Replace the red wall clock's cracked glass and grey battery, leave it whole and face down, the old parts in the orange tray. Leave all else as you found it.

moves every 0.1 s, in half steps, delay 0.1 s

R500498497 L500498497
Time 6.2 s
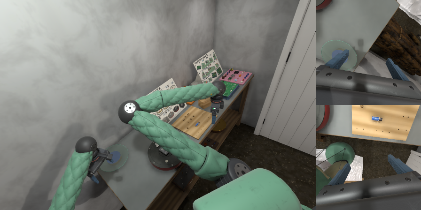C536 R567676436500600500540500592110e453607391 L401678359500600500460500408110e376675248

R500494497 L502496499
R503490497e489506494 L503490497e500498503
R503484497e489498494 L503482497e501492502
R502476496e489492494 L502476496e501486502
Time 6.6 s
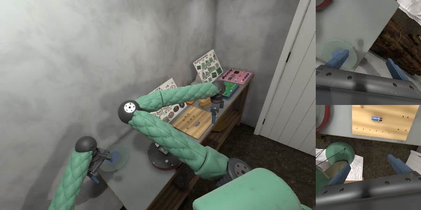C536 R567675436500600500540500592110e453607391 L401677359500600500460500408110e376674248

R500470497e488486492 L502470496e501480502
R502464499e488480492 L500464497e500472503
R503458497e488476492 L502460499e501468504
R502454496e489474491 L502454499e501464504
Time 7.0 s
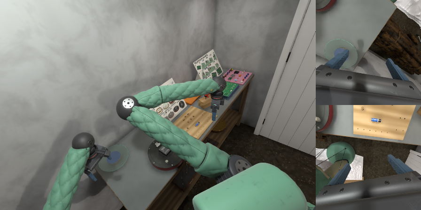C536 R567667436500600500540500592110e453598391 L401669359500600500460500408110e376666248

R500450497e488472489 L503450497e501462504
R502452499e488472492 L502452496e501464504
R502456499e488472492 L500456497e500464503
R500458497e488472492 L502458499e500464503
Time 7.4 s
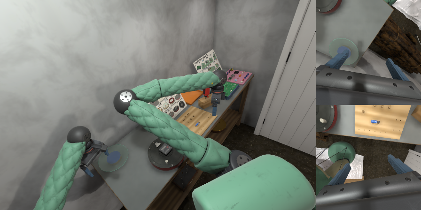C536 R567658436500600500540500592110e453592390 L401660359500600500460500408110e376659248

R502454496e488472492 L503456497e500464503
R503454497e488472492 L502454496e500464503
R503454497e488472492 L500454497e500464503
R500458497e488474492 L500458497e500466503
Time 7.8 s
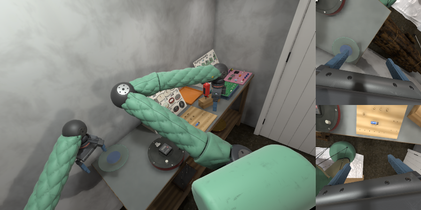C536 R567648436500600500540500592110e453580390 L400649359500600500460500408110e376647248

R500458497e488474492 L503458497e500466503
R502458496e488474492 L503458497e500466503
R503454497e488472492 L503454497e500464503
R503458497e488474492 L502456496e500466503
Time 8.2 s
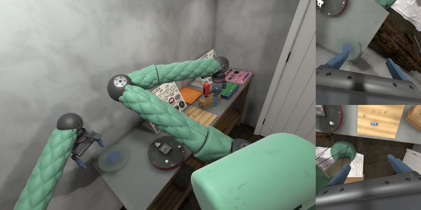C536 R567640435500600500540500592110e453573390 L401642359500600500460500408110e376640248

R502456499e488474492 L500456497e500464503
R500458497e486476493 L500458497e500466503
R502456496e486474491 L502456496e500466503
R502458496e488474492 L503460497e500466503
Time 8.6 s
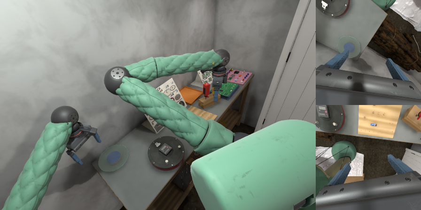C536 R567630436500600500540500592110e453562390 L400631359500600500460500408110e376629248

R503456497e488474492 L503458497e500464503
R502456499e488474492 L500456497e501464504
R502458496e486476491 L500458497e500468503
R502460496e486476491 L502460496e500468503
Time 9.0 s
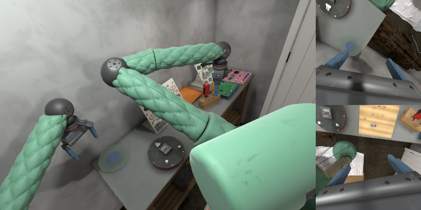C536 R567621436500600500540500592110e453553390 L400623359500600500460500408110e376621248

R502460496e486476491 L502458496e500468503
R500458497e486476493 L503458497e501466504
R503454497e486474491 L503454497e501462504
R503458497e486476491 L502458496e500466503
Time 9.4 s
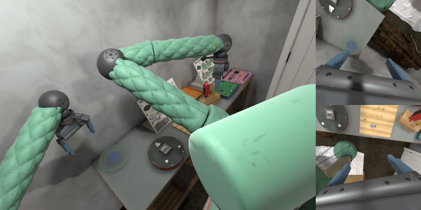C536 R567614436500600500540500592110e453547390 L401615359500600500460500408110e376614248

R502458496e486478491 L502458496e501468504
R500458497e485476492 L500460497e501468504
R502456499e486472491 L502456499e501464504
R503456497e486474491 L503456497e500464503
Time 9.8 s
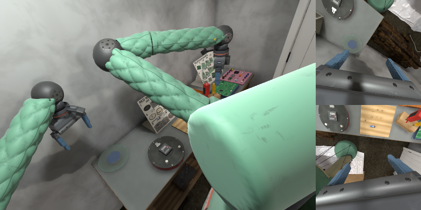C536 R567604436500600500540500592110e453536390 L400605359500600500460500408110e376603248

R502458496e486476491 L502458496e500466503
R502456496e485476492 L502458496e500466503
R502454496e486474491 L502454496e501462504
R502456496e486474491 L502456496e501464504
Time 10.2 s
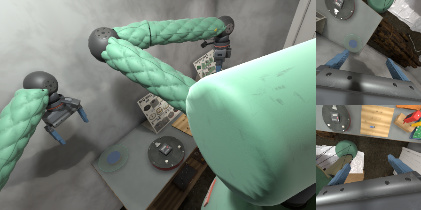C536 R567596436500600500540500592110e453529390 L401598359500600500460500408110e376597248

R503458497e486474491 L502458496e501464504
R503456497e486474491 L503456497e501462504
R502458496e485478492 L503458497e501466504
R502464496e483480493 L502464496e500470503
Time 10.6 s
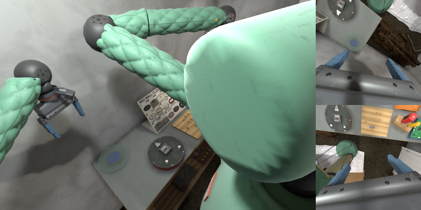C536 R567587436500600500540500592110e453520390 L401589359500600500460500408110e376587248

R502468496e483480493 L500468497e501472502
R502476496e485490492 L502478496e500482503
R503482497e485502489 L502484496e501490504
Re485510489 L500490497
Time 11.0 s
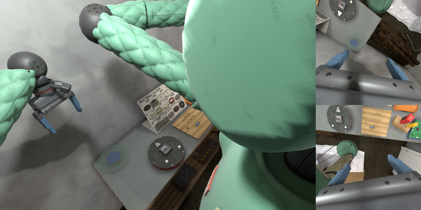C536 R567582436500600500540500592110e453512391 L401583359500600500460500408110e376580248

hold
L503494497
R502496496
hold
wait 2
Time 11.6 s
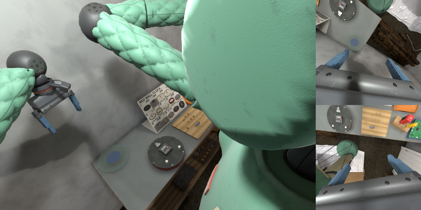C536 R567581436500600500540500592110e453512391 L401583360500600500460500408110e376580248

B499499499
B499497497
B499496496
B498495495
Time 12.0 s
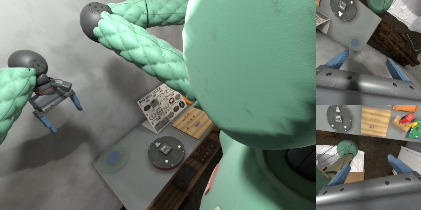C536 R569581436500600500541500591110e455512393 L402583361500600500459500409110e377580250

B497494493
B497493492
B497493492
B496492492
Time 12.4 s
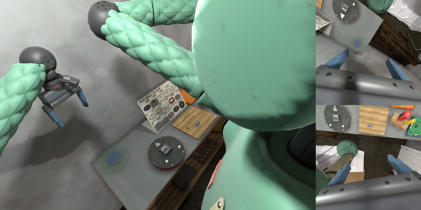C536 R575581438500600500543500590110e460512397 L407583367500600500457500410110e379580256

B496491491
B496491490
B496490489
B496490490
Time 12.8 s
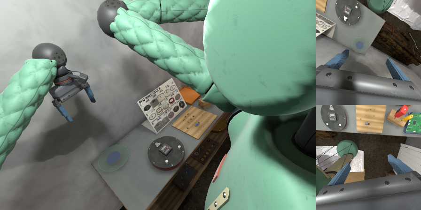C536 R582581440500600500545500589110e465512401 L412583373500600500455500411110e381580262

B496491490
B496491490
B496491491
B497492491
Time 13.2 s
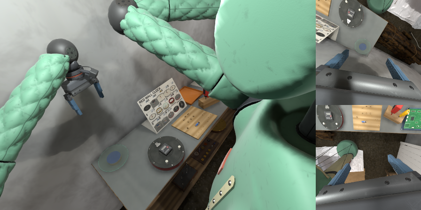C536 R591581442500600500548500588110e474512408 L419583381500600500452500412110e385580272

B497493492
B497493493
B498494494
B498496495
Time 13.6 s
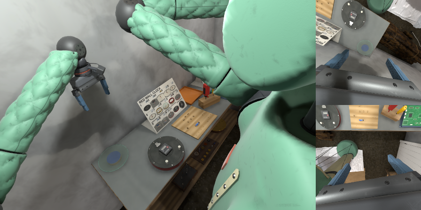C536 R597581443500600500550500587110e478512411 L423583386500600500450500413110e387580277

B498497496
B499498498
hold
hold
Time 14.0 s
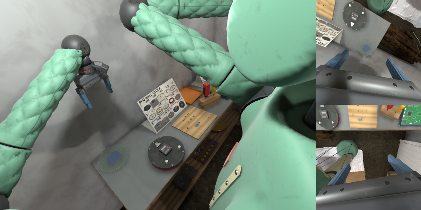C536 R600581444500600500551500586110e481512412 L425583388500600500449500414110e388580280

hold
hold
R503498497
hold
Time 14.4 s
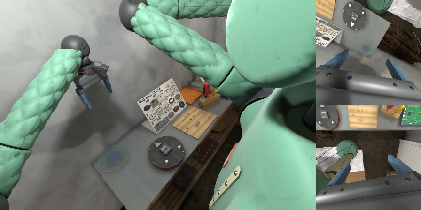C536 R599581444500600500551500586110e481512413 L425583388500600500449500414110e388580280

hold
hold
hold
hold
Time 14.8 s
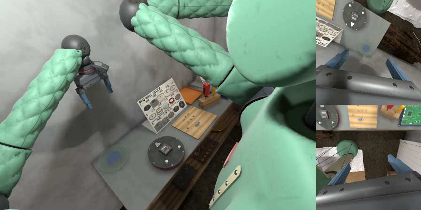C536 R599581443500600500551500586110e481512413 L425583388500600500449500414110e388580280

hold
hold
R502498496
hold
hold
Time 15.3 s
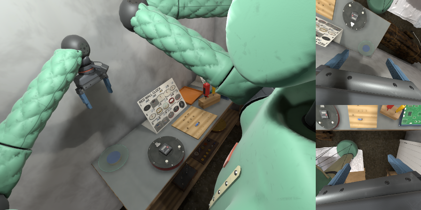C536 R599581443500600500551500586110e481512413 L425583388500600500449500414110e388580280

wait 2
R505496493491498487500
R509496492481496472500
R509496492474496461500
R511494491473496457500
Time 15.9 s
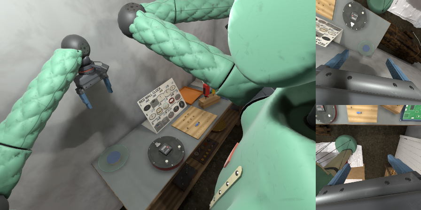C536 R600581442514599490549502587110e473526412 L425582387500600500449500414110e388580280

R513492491471496454500
R514490488469496455500 L503496495
R515490490470496457500
R513490491473496460500
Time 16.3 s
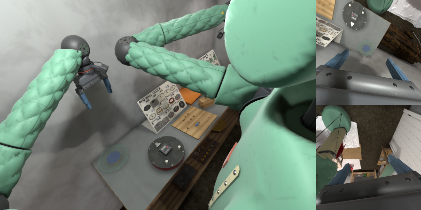C536 R602580441545584470548506588110e464553412 L425583388500600500449500414110e388580280

R509490492480496467500
R505492493485496476500
R503494495491498487500
hold
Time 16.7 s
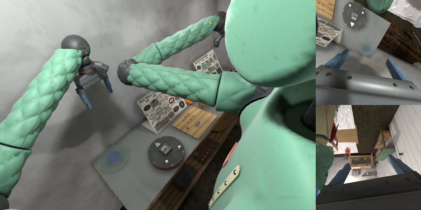C536 R604579440563566460547509588110e461570410 L425583388500600500449500414110e388580280

hold
hold
hold
R502496496
R503494495
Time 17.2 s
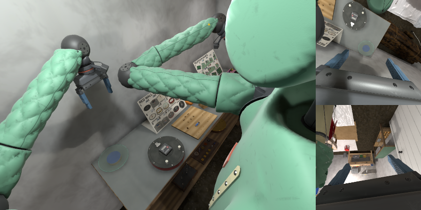C536 R604579440563566460547509588110e461570411 L425583387500600500449500414110e388580280

hold
hold
hold
R502496496 B500499499
B500498497
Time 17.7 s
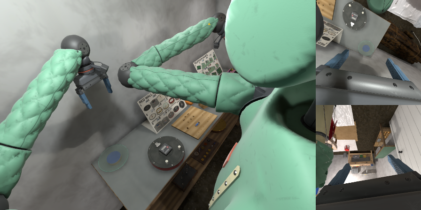C536 R604578440563566460547509588110e461569411 L425583388500600500449500414110e388580280

hold
R503498497
hold
hold
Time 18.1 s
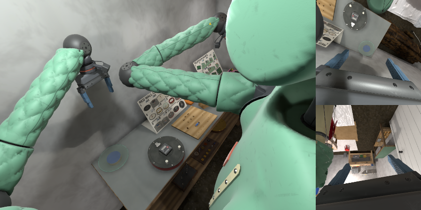C536 R606579441563566459547509588110e462569412 L426583389500600500449500414110e388580281

hold
hold
hold
hold
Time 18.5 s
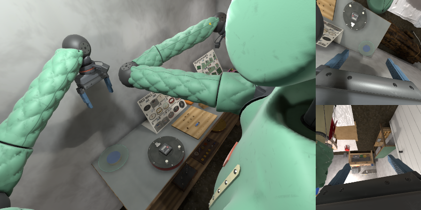C536 R605578440563566459547509588110e462569412 L426583388500600500449500414110e388580281

R502498496 L502498496
hold
hold
hold
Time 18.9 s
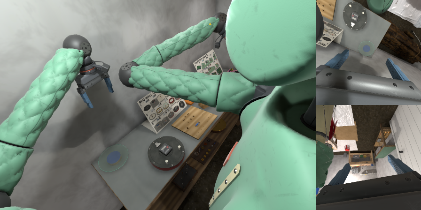C536 R605579440563566459547509588110e462569411 L426583389500600500449500414110e388580281

hold
hold
hold
hold
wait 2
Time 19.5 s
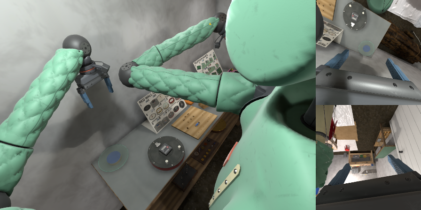C536 R605578440563566459547509588110e462569411 L426583388500600500449500414110e388580281

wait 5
B503495495
B508484484
B512474474
B515468468
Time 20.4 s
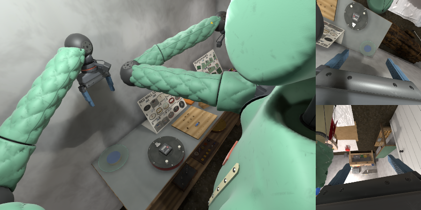C536 R610577441562566458550508586110e468570423 L429582396500600501446501416110e389580297

B515469469
L508496501 B512476475
B505488487
B500494495
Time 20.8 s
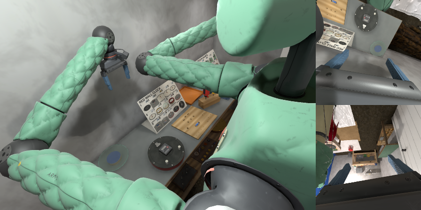C536 R626580456558565452557510582110e479569440 L442584426499600498439498421110e391580318

B499495496
B499496497
hold
hold
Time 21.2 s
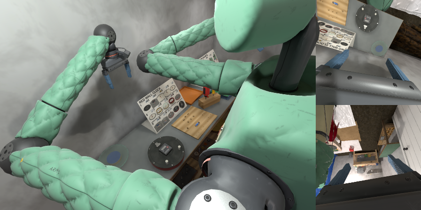C536 R626576448558567453558507581110e481568442 L442582419500600501439501421110e391580320

R506514534
hold
hold
hold
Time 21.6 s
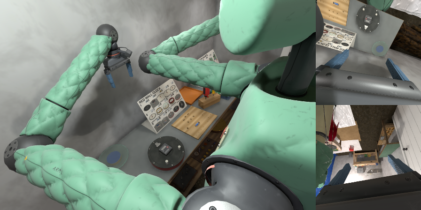C536 R627579454558566451558509581110e482570443 L443583425500600499439499421110e393580323

hold
hold
hold
hold
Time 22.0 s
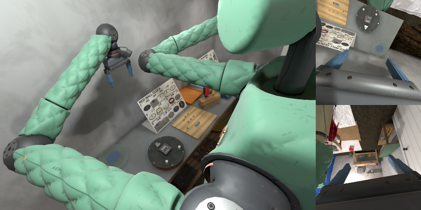C536 R628578452558566452558508581110e482569443 L443582423500600500439500421110e392579322

R502502506 L502500506
hold
hold
L505496496
